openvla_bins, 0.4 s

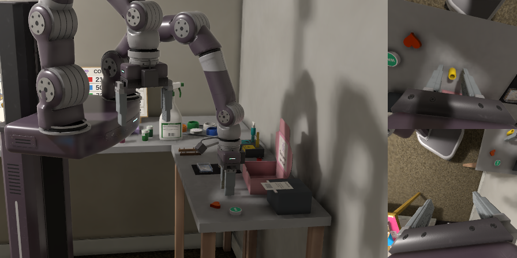R -111 -26 1136, -2 96 27, 90 -10 42, 94. L 99 174 1488, -2 96 27, -15 -27 95, 43. Base. Camera 1288, 1 -96 -27

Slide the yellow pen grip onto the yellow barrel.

128 128 128 128 128 128 255 128 128 128 128 128 128 0 128 128 128
